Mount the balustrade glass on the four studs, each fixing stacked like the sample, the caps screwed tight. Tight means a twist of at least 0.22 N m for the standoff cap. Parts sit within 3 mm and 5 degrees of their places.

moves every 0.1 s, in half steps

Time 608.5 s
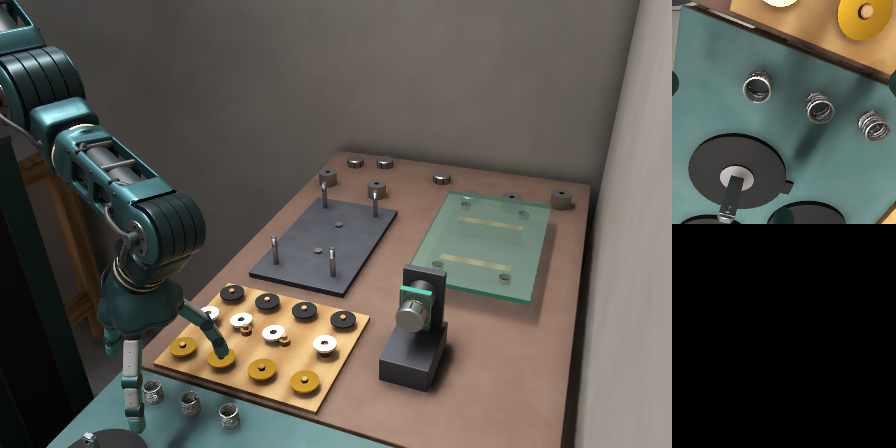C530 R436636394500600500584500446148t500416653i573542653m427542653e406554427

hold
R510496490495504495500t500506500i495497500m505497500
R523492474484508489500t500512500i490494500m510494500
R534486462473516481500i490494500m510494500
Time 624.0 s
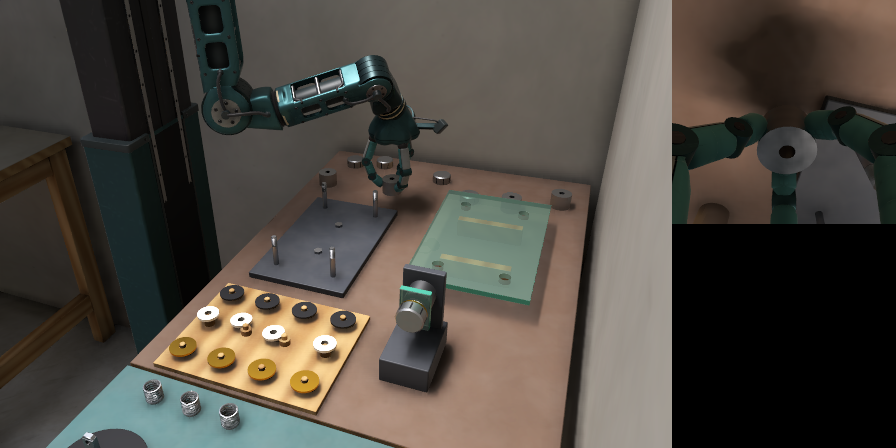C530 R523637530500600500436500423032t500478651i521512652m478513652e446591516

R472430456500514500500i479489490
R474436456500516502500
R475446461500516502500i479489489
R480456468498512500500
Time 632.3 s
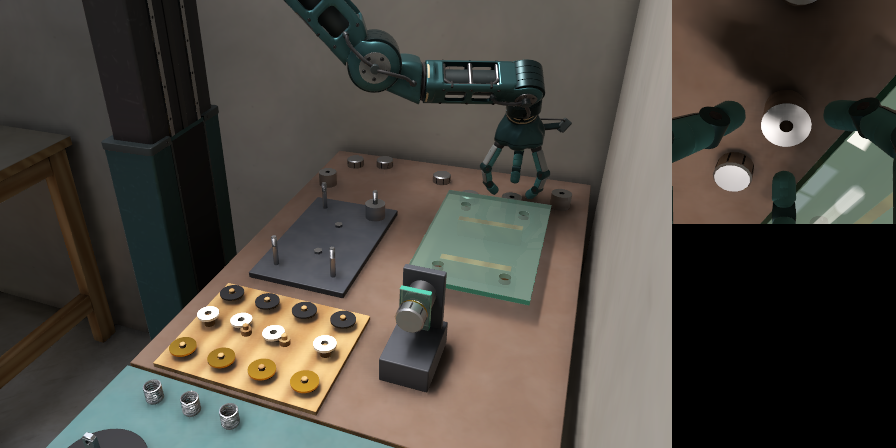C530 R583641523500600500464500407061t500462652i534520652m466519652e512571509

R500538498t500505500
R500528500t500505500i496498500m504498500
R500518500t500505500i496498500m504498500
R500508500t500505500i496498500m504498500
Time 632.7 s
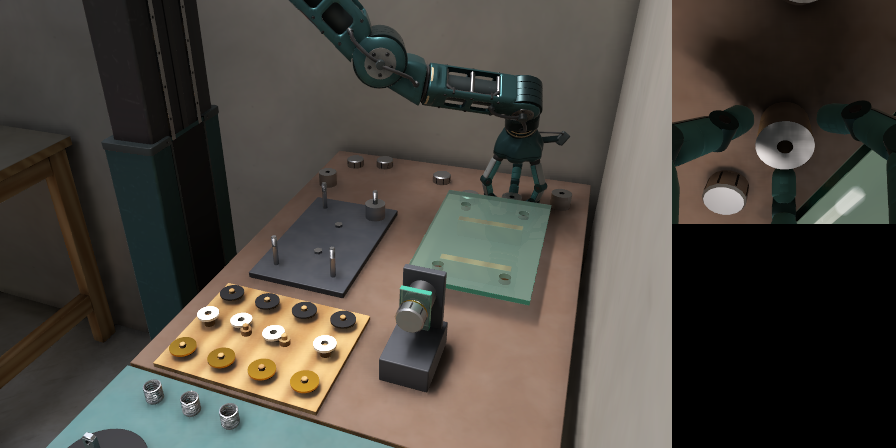C530 R584647523500600500464500407049t500468652i529517652m471517652e515569509

R500504500t500505500i496498500m504498500
Rt500505500i496498500m504498500
Rt500505500i496498500m504498500
Rt500505500i496498500m504498500
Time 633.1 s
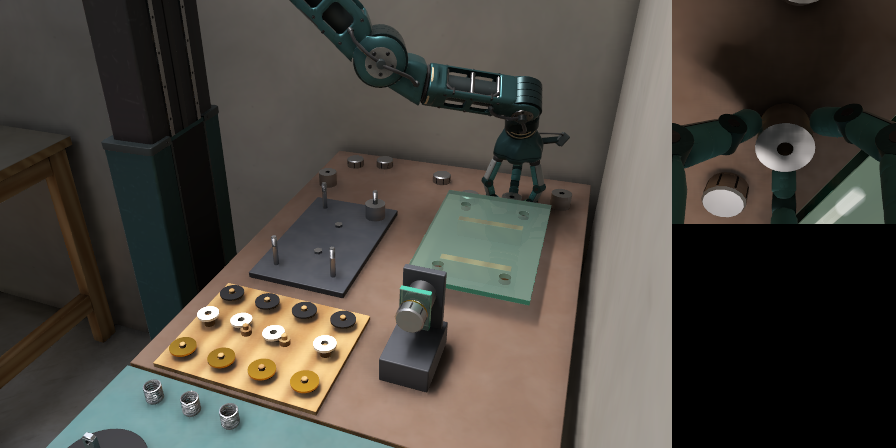C530 R584647523500600500464500407039t500474653i525514652m475514652e515569509

Rt500501500i496498500m504498500
Rt500499500i496498500m504498500
Ri499499500m499500500
Rt500508497i493496497m507496497
R500498500t500515495i485491493m515491493
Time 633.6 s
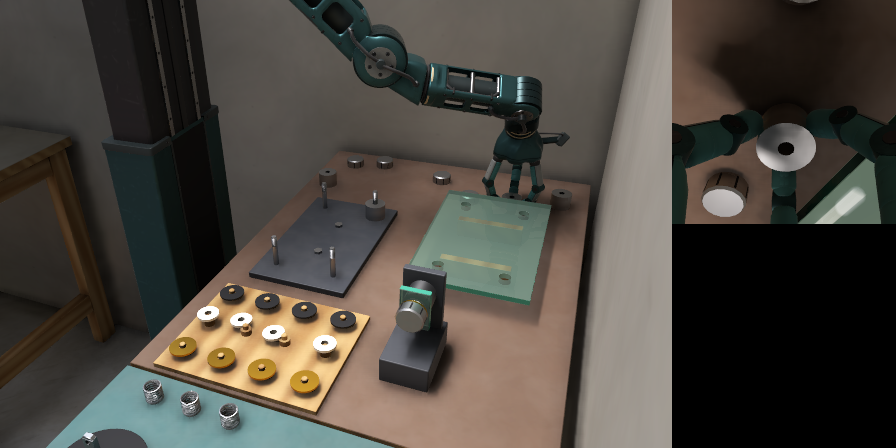C530 R584647523500600500464500407034t500476652i522513652m477513652e515569509

R500480500t500514495i485491493
R498456498
R489436492t500513494i483490491m516491492
R474424485500504500500t500513495i484491492m515491493
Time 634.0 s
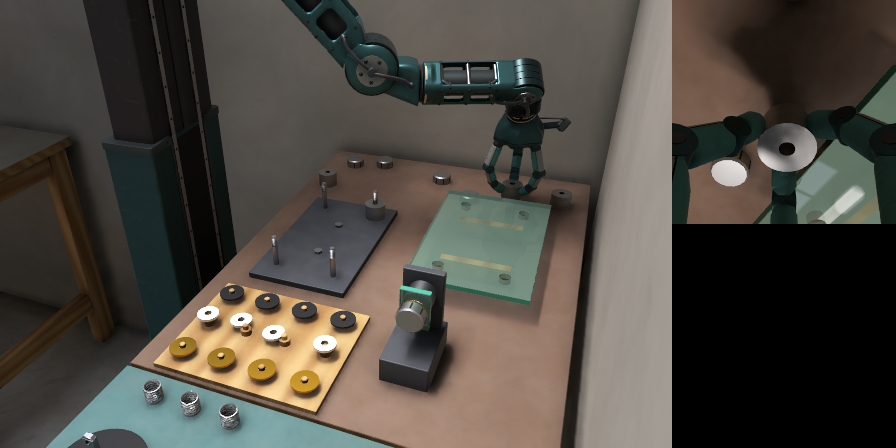C530 R582637522500600500464500407032t500477652i522513652m478513652e511572509

R456422473500510500500t500514494i482490491m518490491
R440428462500512500500t500516493i480489490m520489490
R427440454500514500500t500517492i479488489m521489489
R422452449500516500500
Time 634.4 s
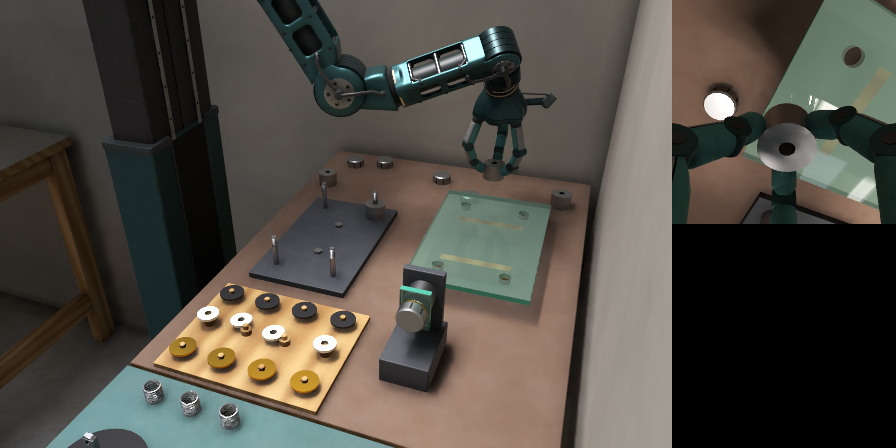C530 R568623513501600500455500411032t500477652i522513652m479512652e498580506

R419462446500518502500m520489490
R417468446500520502500
R415476445500522502500
R413482445500524502500m521489490
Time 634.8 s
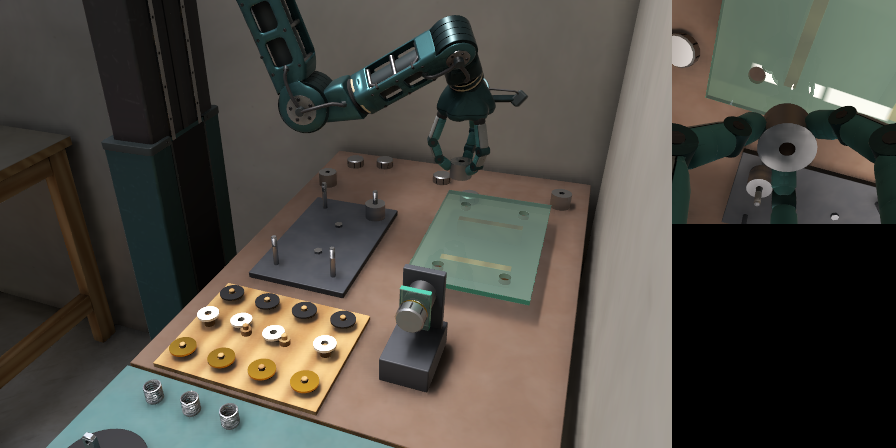C530 R550617501500600500441500419032t500477652i522513652m479512652e484586504

R413484445500526502500m521490490
R413488443500528500500m521490490
R413492443500530500500m521490489
R413494443500534502500i478489489m521490489
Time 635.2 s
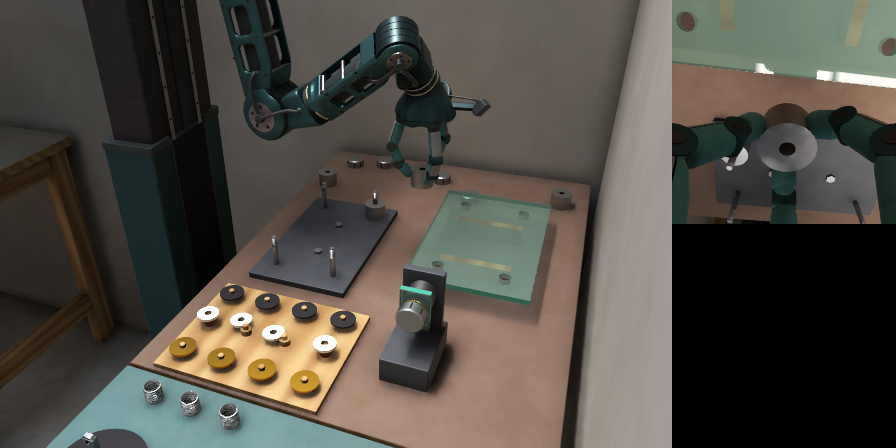C530 R530614489501600500425501434032t500477652i522513652m479512652e469590505

R413496443500536502500i478489489m521490489
R413500443500540502500i478489489m521490490
R413502443500542502500i478489489m521490490
R415504443498544502500i478489489m521490489
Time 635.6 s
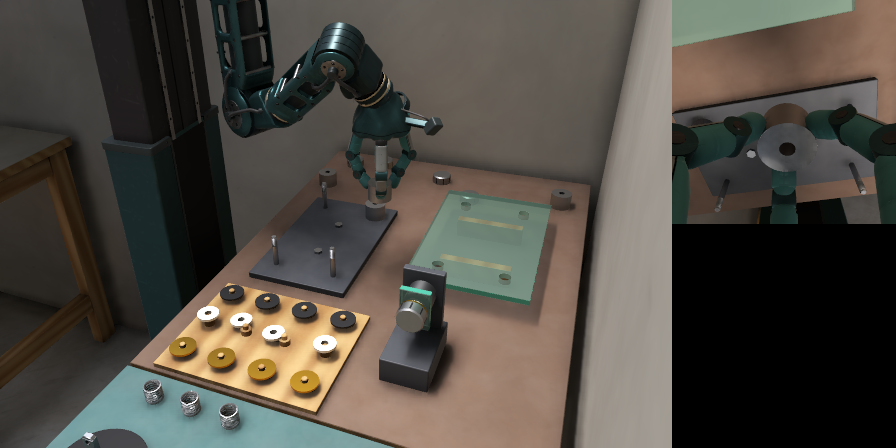C530 R511614476500600501409501460032t500477652i522513652m479512652e458591511

R420506448498544502500i478489489m521490489
R429508454498540500500i478489489m521491489
R442508461500534500500i478489489m521491489
R453508467500530502500i478489489m521491490
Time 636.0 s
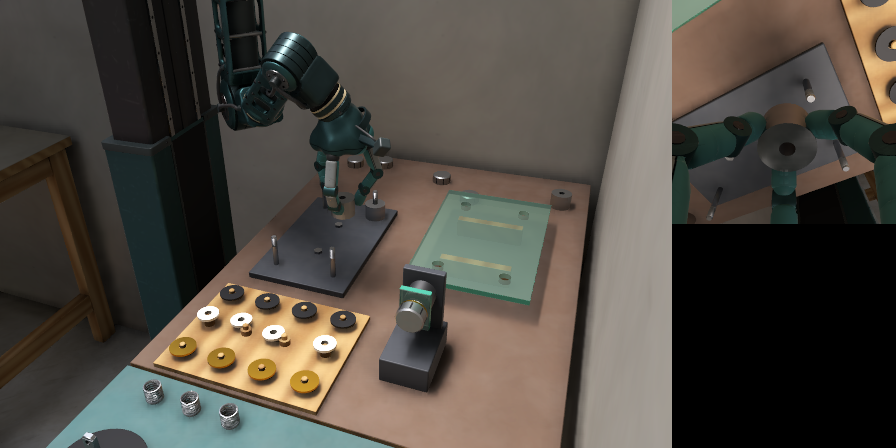C530 R496616467501600501401501487032t500477652i522513652m479512652e455590517

R466510475498522502500i478489489m521491490
R477512483498514502500i478489489m521491490
R487506492500508502500i478489489m521491490
Ri478489489m521491490
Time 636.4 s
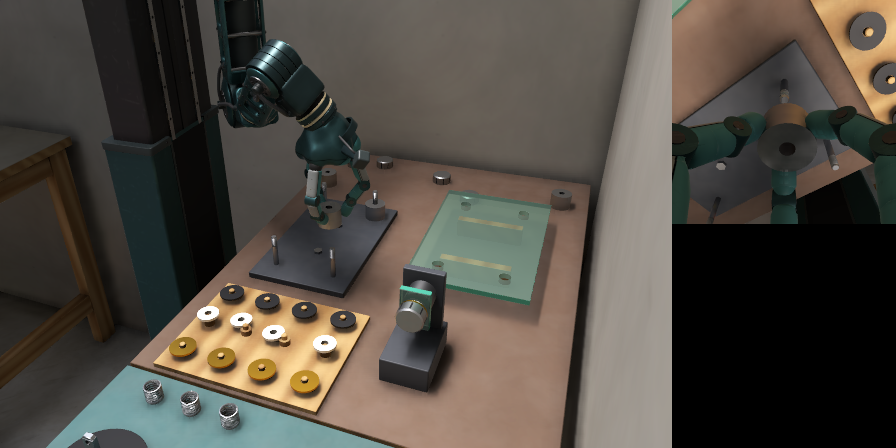C530 R492618464500600500400500497032t500477652i522513652m479512652e455590519

Ri478489489m521491490
Ri478489489m522492490
Ri478489489m522492490
Ri478489489m522492489
R502520500i478489489m522492489
R504560501i478490489m522492489
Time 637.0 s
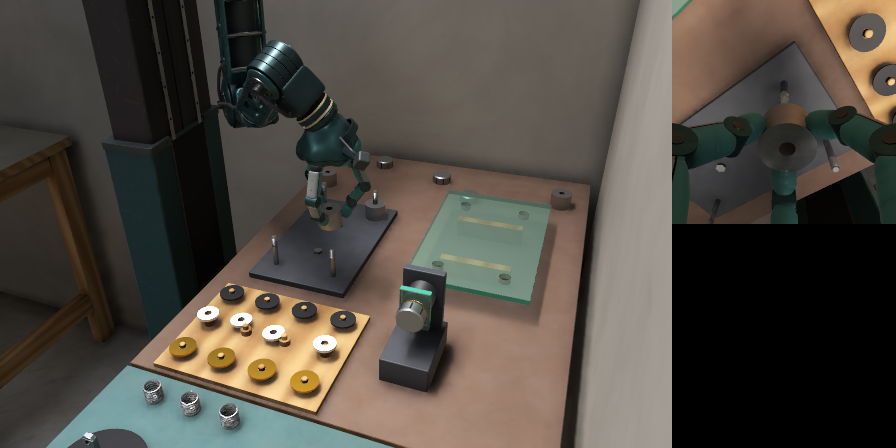C530 R492620464500600500400500497032t500477652i522513652m479512652e455590520

R504566501i478490489m522492489
R500540502i478490489m522492489
R500516500i478490489m522492489
R500508500i478490489m522492489
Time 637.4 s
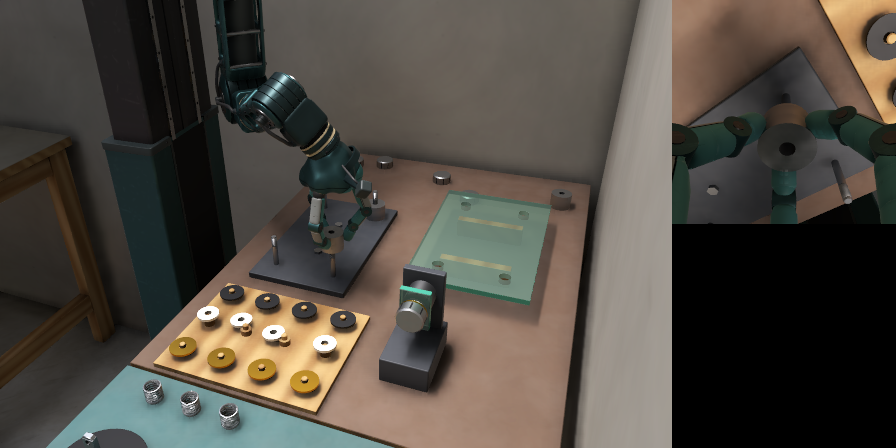C530 R492630464500600500400500497032t500477652i522513652m479512652e453590523

R500512500i478490489m522493489
R500518502i478490489m522493489
R500536502i478490489m522493490
R500562500i478490489m522493490
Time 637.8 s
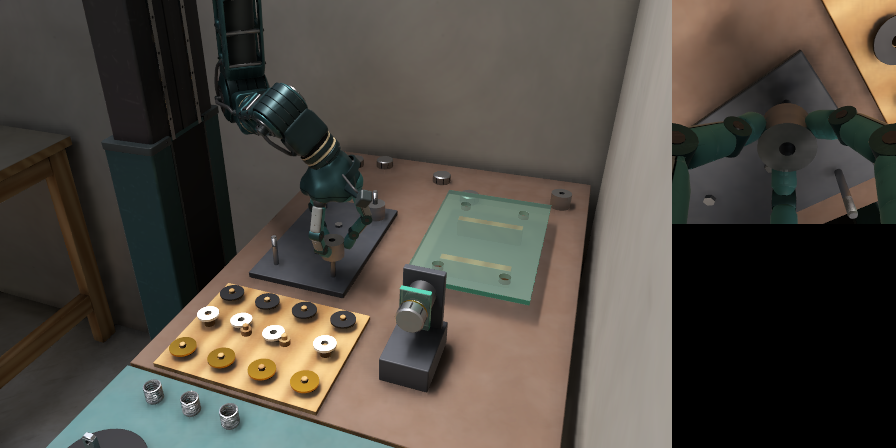C530 R492635464500600500400500497032t500477652i522513652m479512652e453589525

R500562500i478490489m522493490
R500536500i478490489m522493490
R500514500i478490489m522493490
Ri477490489m522493490
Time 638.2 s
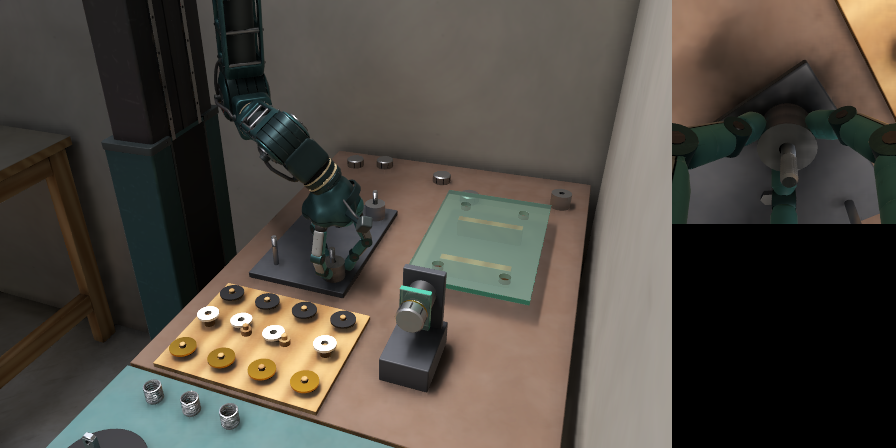C530 R493645464500600500400500497032t500477652i522513652m479512652e452589526

Ri477490489m523493489
Rt500516493i477490488m522493489
Ri477490488m523493489
R500502500t500508497i488495495m512497495
R500502500500504500500t500500499i500500501m501500500
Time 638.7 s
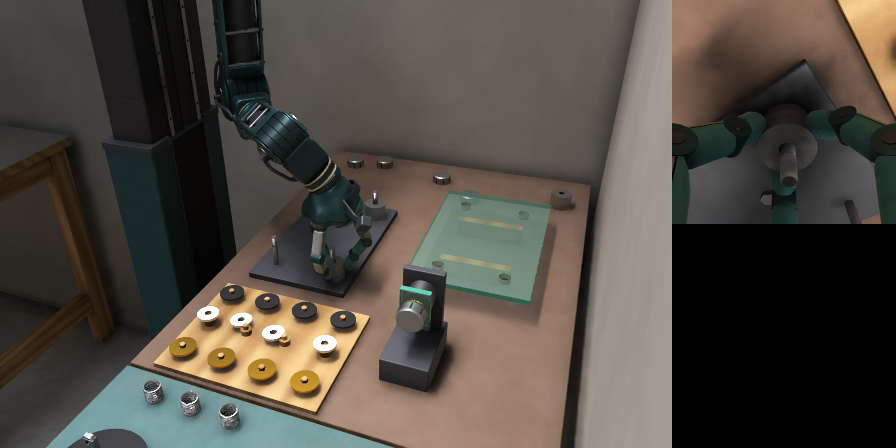C530 R492645464500600500400500497032t500477652i522513652m478513652e452589526

R500502500500506500500t500499500i501500500m499500500
R500502500500506500500t500499500i501501500m499501500
R500494500t500498500i501501499m499501500
R500480500t500498500i502501500m498501500
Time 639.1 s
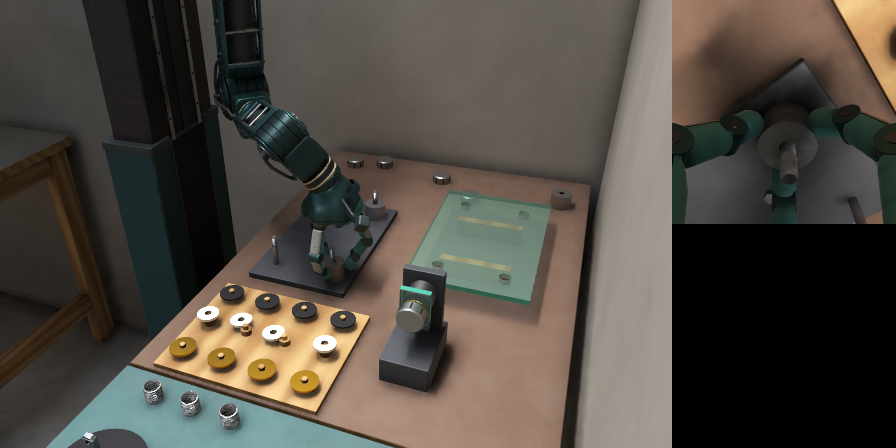C530 R492644464500600500400500501037t500474652i524514652m476514652e452589526

R500460500500498500500t500490500i508504500m493504500
R500444500500496500500t500485500i512507500m488507500
R500438500i510506500
R500436500500498500500
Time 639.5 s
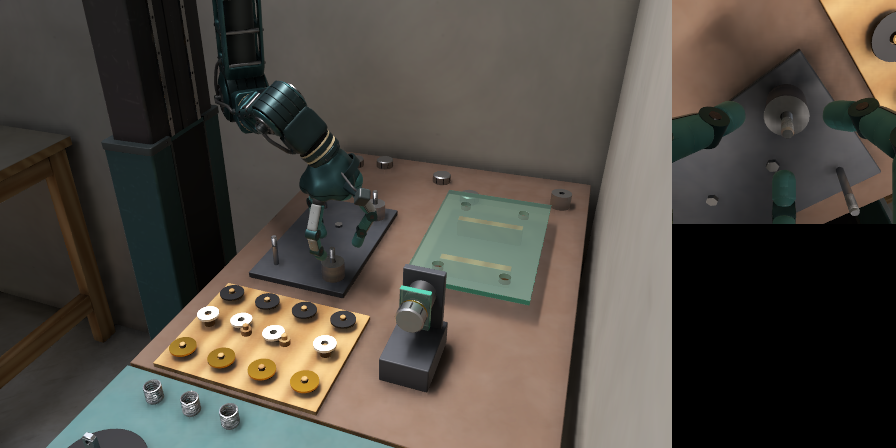C530 R492631465500600500400500499063t500460652i535520652m466520652e453589525

R500442500500496500500
R500452498
R500468500502498500500
R500486500
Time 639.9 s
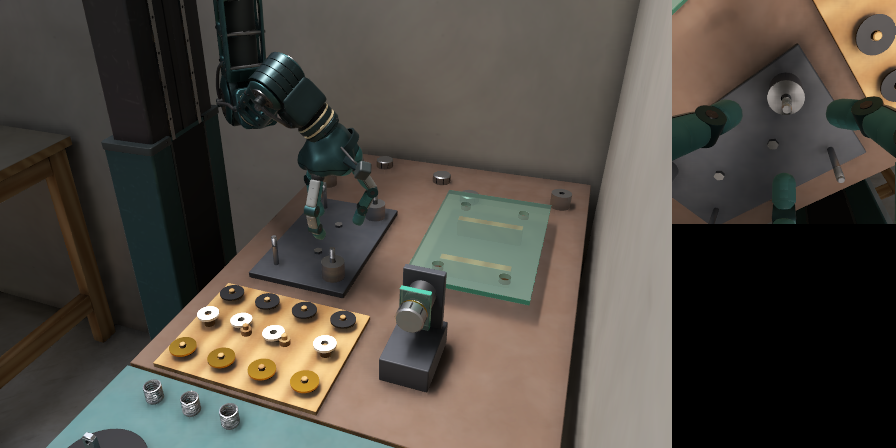C530 R492622464500600500400500497066t500459652i536521652m464521652e454590522

hold
hold
R500502500
R500510500e500510500
R500526500e500526500
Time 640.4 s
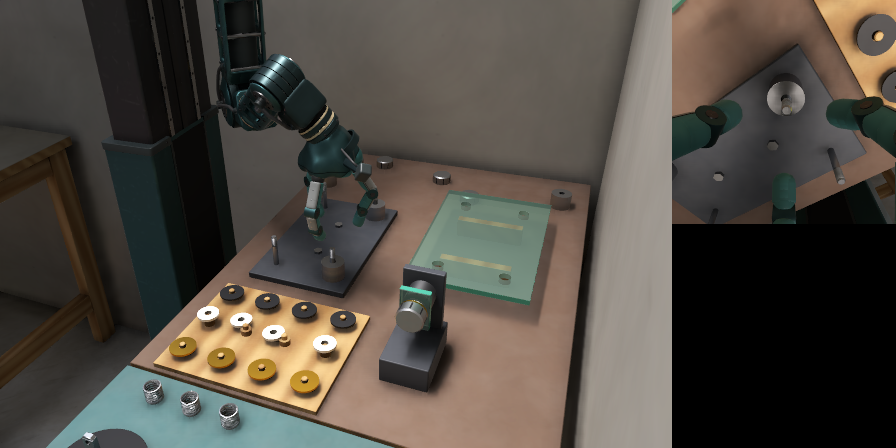C530 R492624464500600500400500497066t500459652i536521652m464521652e454591521

R500540500e500538502
R500548500e499540504
R500548500e499540504
R500544500e500540502
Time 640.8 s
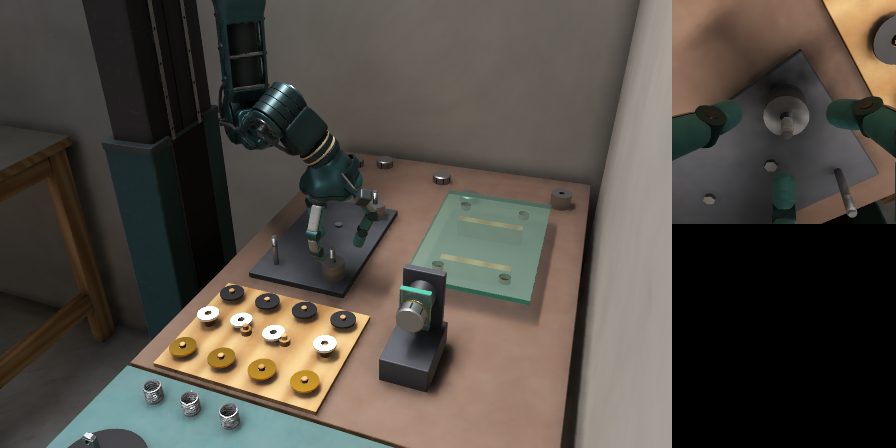C530 R492635464500600500400500497066t500459652i536521652m464521652e454599522

R500538500e500540500
R500528500e501540496
Re501526494
hold
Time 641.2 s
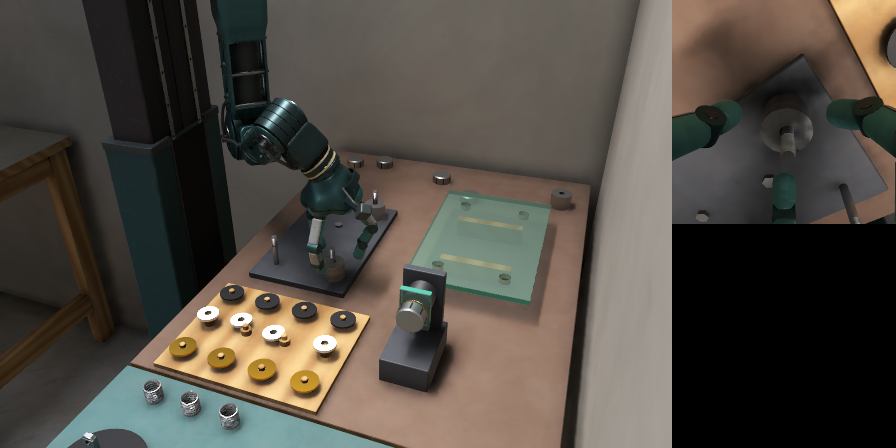C530 R492639464500600500400500497066t500459652i536521652m464521652e454607521

hold
R500502500
hold
R500498500t500502500i498499500m502499500
R506480503500496500500t500503499i495497499m505497499
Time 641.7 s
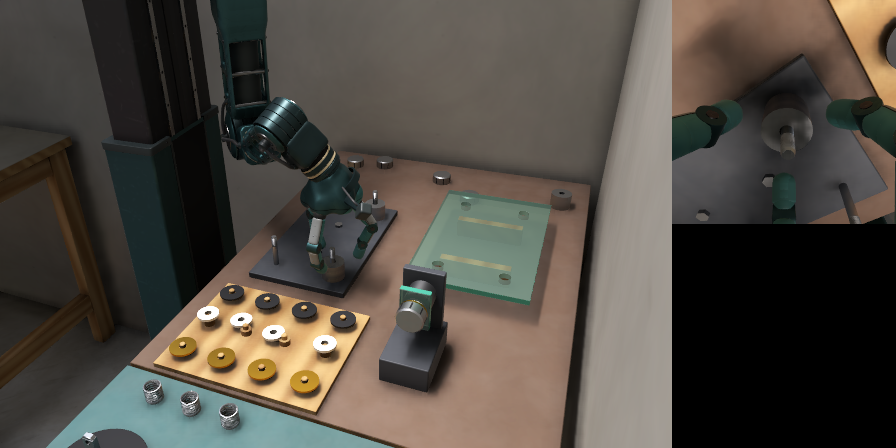C530 R492638464500600500400500496064t500460652i535520652m465520652e454607521

R513458507498490500500t500501500i499499500m501499500
R531448518498480500500t500504500i494497499m505497499
R552448528496468497500t500499501i501501501m499501501
R570458538496458497500
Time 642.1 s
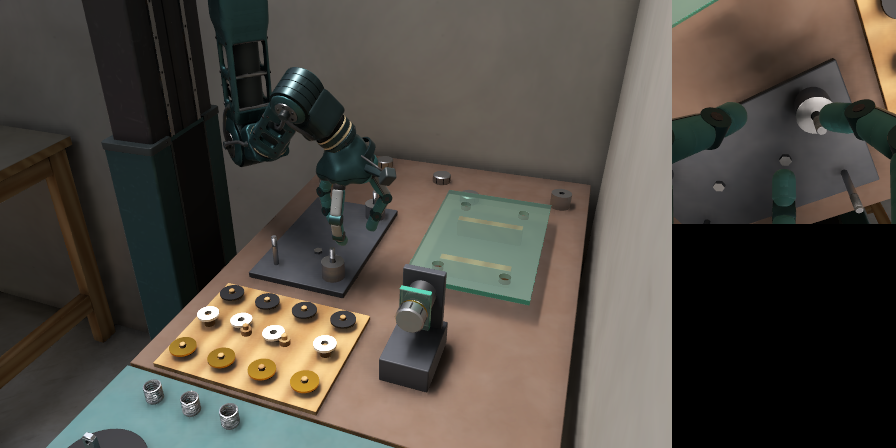C530 R501627469501600497403501478058t500462652i532519652m468519652e456607515

R585468544496452497500
R593478548499452496500
R595488548499452496500
R595494548497456493500
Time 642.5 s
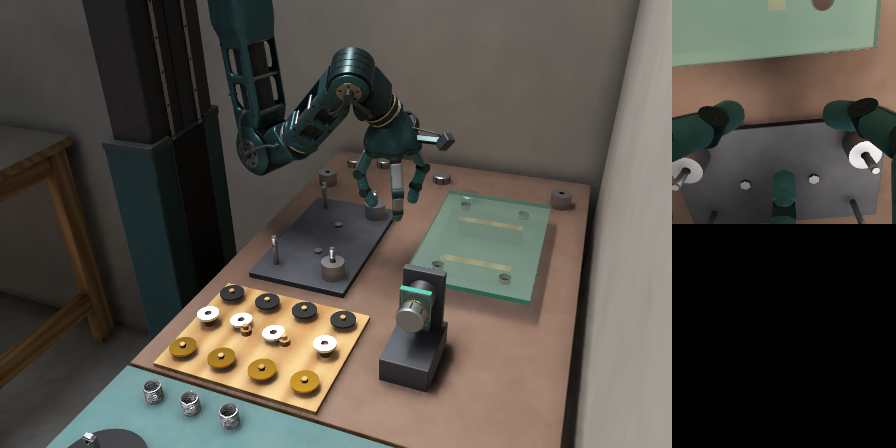C530 R522623479505600496417501444062t500460652i534520653m466519653e463607506

R595498548497458493500
R592502550499462494500
R595506548500464492500
R595508548500466492500
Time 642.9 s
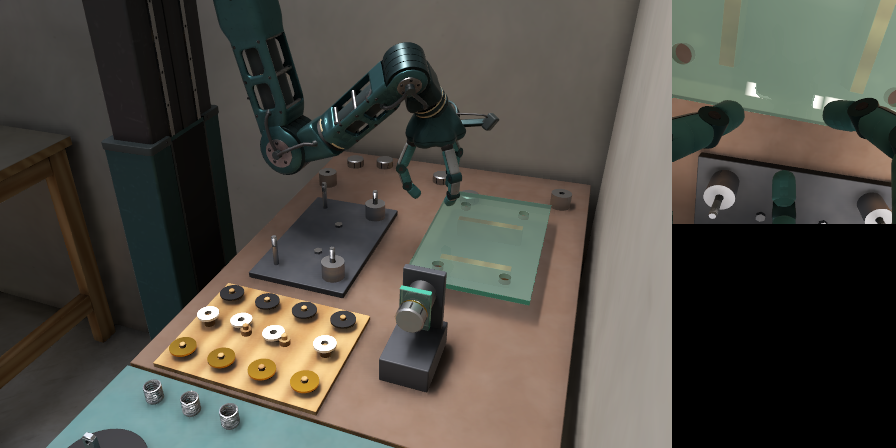C530 R542624490510599496437503423062t500460652i534520653m466519653e475605502

R595510548500470492500
R595512548500472492500
R595514548498474491500
R593516546498476491500
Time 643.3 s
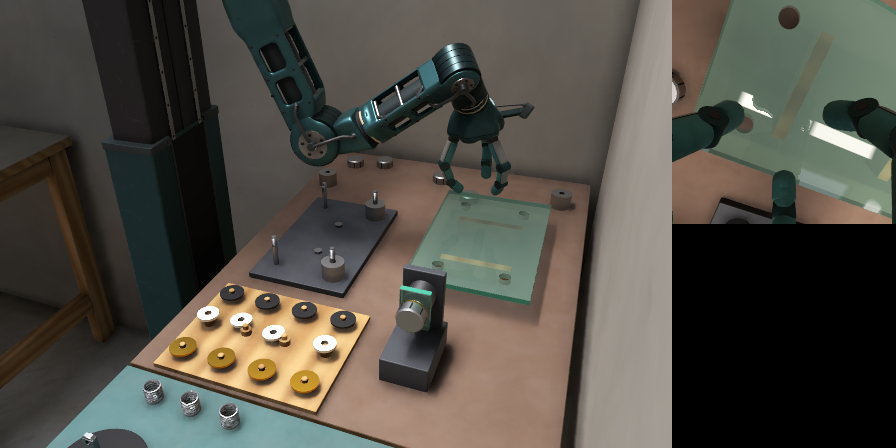C530 R563626501516599497455504411062t500460652i534520653m466519653e488602502

R593518546499476494500
R595520546499478494500
R593522546500480492500
R591522546500482492500
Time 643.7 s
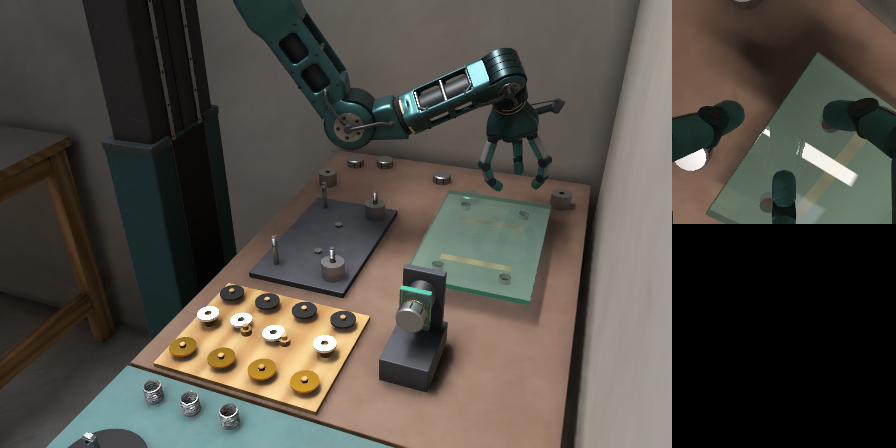C530 R584630512520598499470505405062t500460652i534520653m466519653e502595504

R591522546501482492500
R584522540501484494500
R575524534499488494500
R564522528499490494500
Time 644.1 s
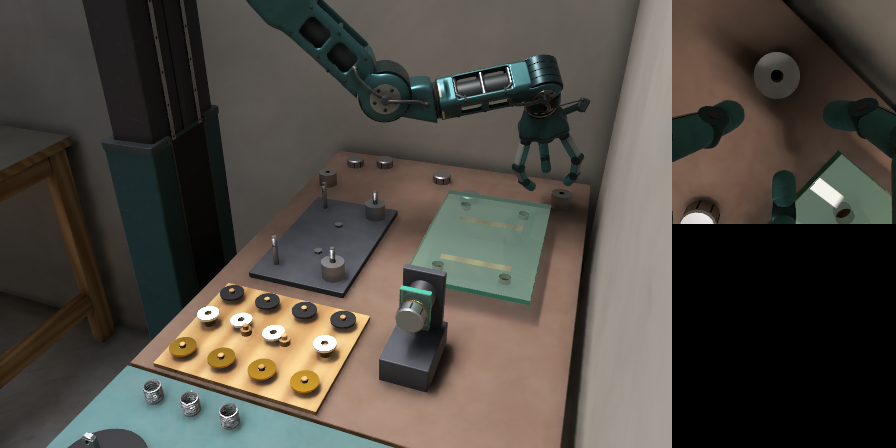C530 R601635521524597501481506402062t500460652i534520653m466519653e517584507

R551518522501492496500
R536516515501494496500
R523516508
R511510504
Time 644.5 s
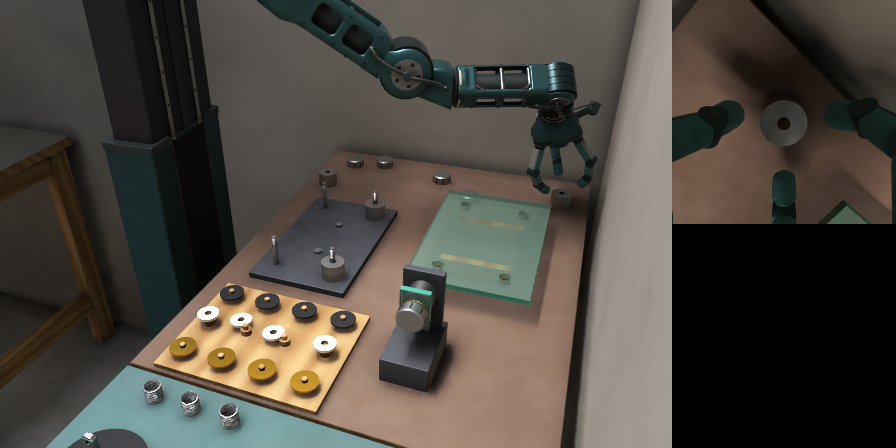C530 R609638525525597502485506401062t500460652i534520653m466519653e526574508

hold
R500500500
hold
R500504500t500503500i497498500m503498500
R500520500t500505500i495497500m505497500
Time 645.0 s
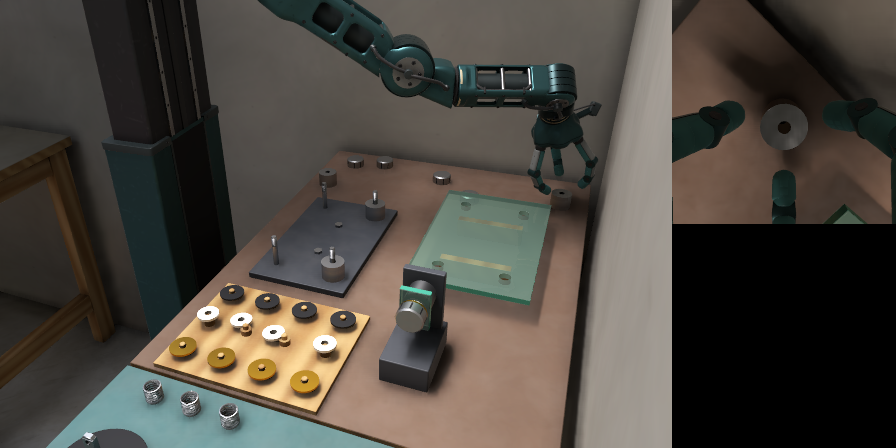C530 R609639525526597502485506401059t500462652i533519653m467519653e526573509

R502534498t500505500
R502536498t500505500i495497500m505497500
R502528500t500505500i495497500m505497500
R500518500t500505500i495497500
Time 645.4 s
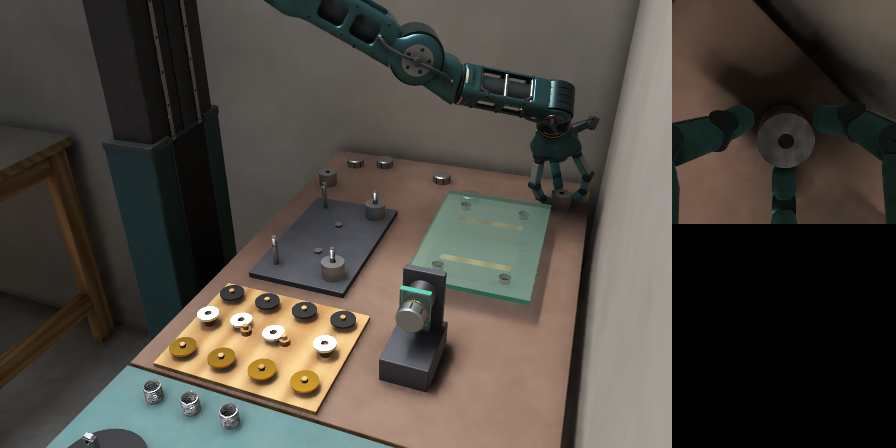C530 R609646525526597502485506401045t500468652i527515653m473515653e530568508

R500508500t500505500i495497500m505497500
R500504500t500505500i495497500m505497500
R500502500t500505500i495497500
Rt500505500i499500500m501500500
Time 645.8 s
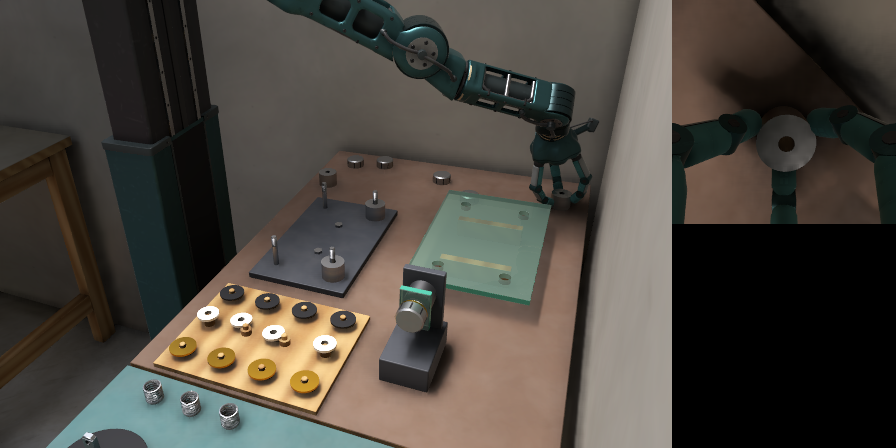C530 R609647525526597502485506401036t500474653i523513653m477513653e531565508

Rt500505500
Rt500505498i491495496m509495497
Rt500511495i482490492m517490492
Rt500515492i476486487m523487488
Ri477487488
R500496500m521489489
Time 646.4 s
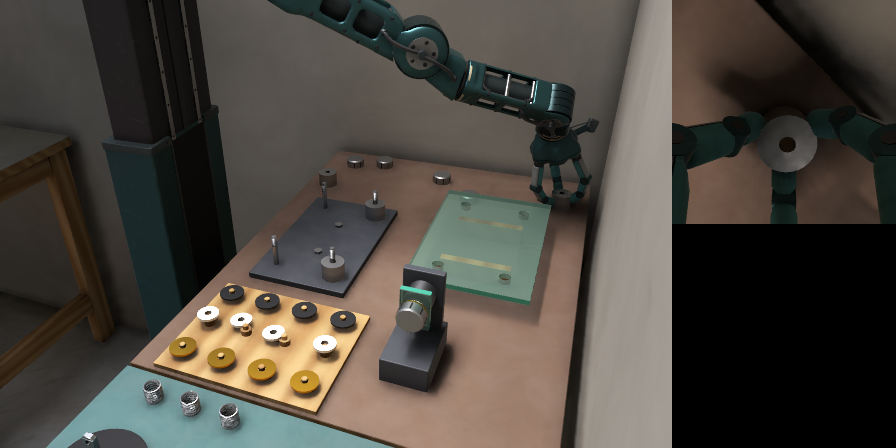C530 R609647525526597502485506401032t500477652i522513653m479512652e531566508

R500482500t500514494
R500464500m521489489
R498456500m521489489
R498458500
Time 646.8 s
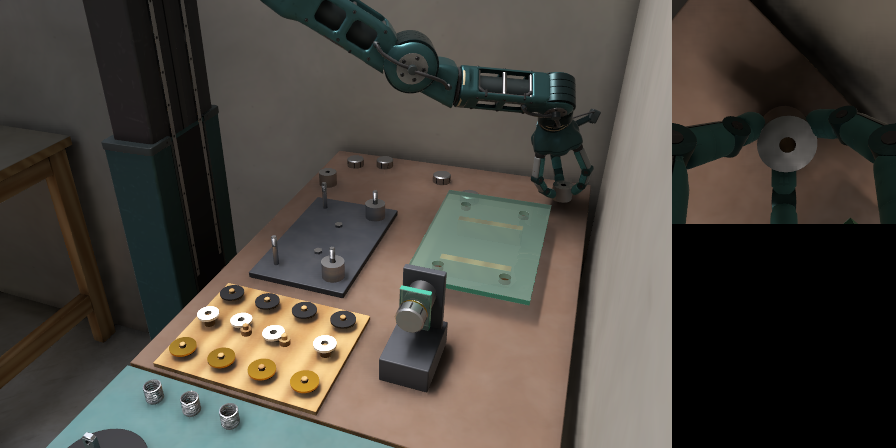C530 R609641525526597502485506401032t500477652i522513653m479512652e527572509

R498474500
hold
hold
Ri477488488m521489489
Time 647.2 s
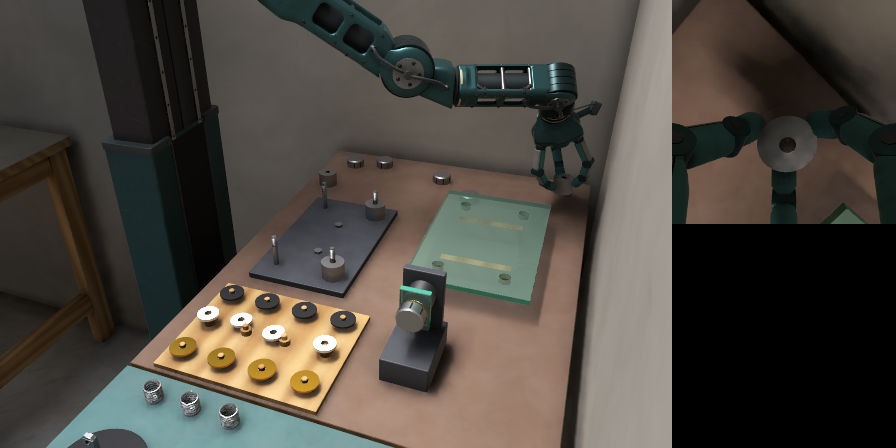C530 R609639525525597502485506401032t500477652i522513653m479512652e526574509

Ri477488488m521489489
Ri477488488m521489489 B494500500
Ri477488488m521490489 B482500500
Ri477488488m521490489 B469500500
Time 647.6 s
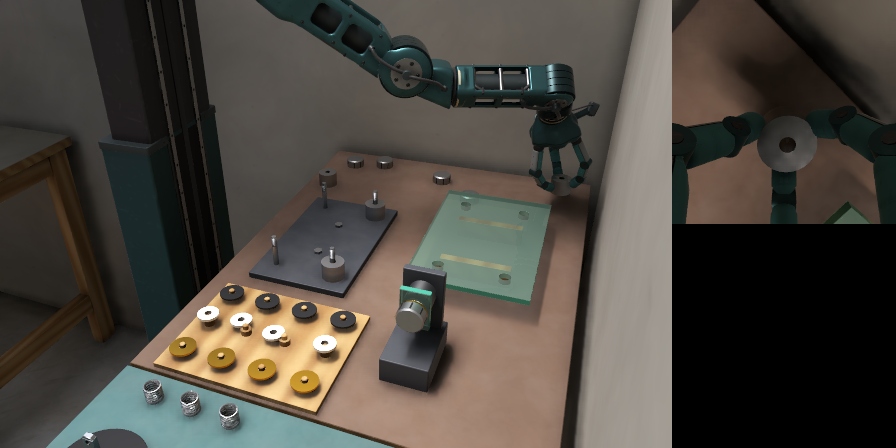C530 R607639526525597502485506401032t500477652i522513653m479512652e523573510

Ri477488488m521490489 B458500501
Ri477488488m521490489 B449500501
Ri477488488m522490489 B443500501
Ri477488488m522490489 B439500501
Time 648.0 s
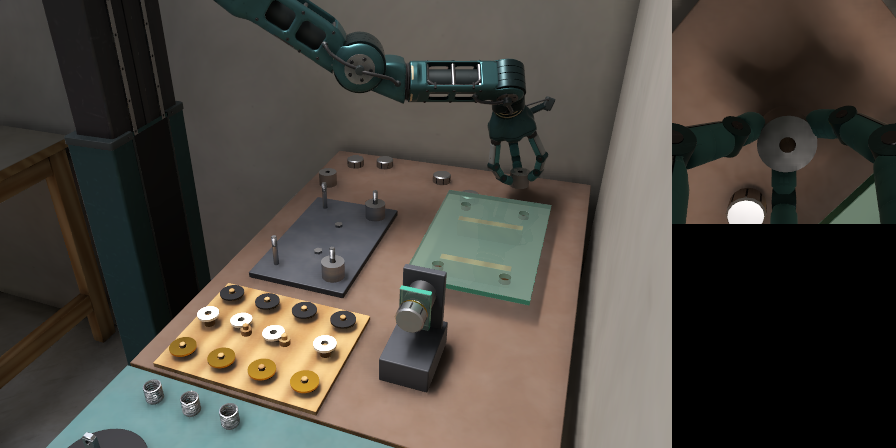C530 R586638534526597502485506401032t500477652i522513653m479512652e503573518

Ri477488488m522490489 B437500501
Ri477488488m522490489 B438500500
Ri477488488m522490489 B442500500
Ri477488488m522490489 B448500501
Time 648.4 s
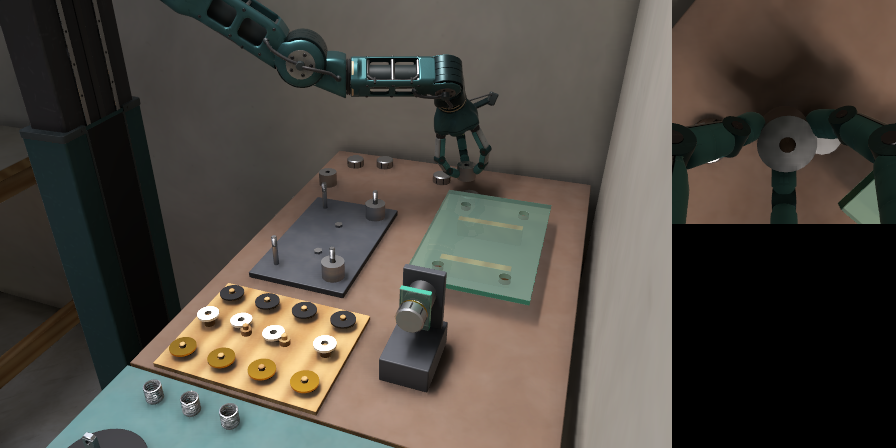C530 R560638545526597502485506401032t500477652i522513653m479512652e478573528

R502500498i477488488m522490489 B456500501
Ri477488488m522491489 B467500500
Ri477488488m522491489 B479500500
Ri477488488m522491489 B491500500
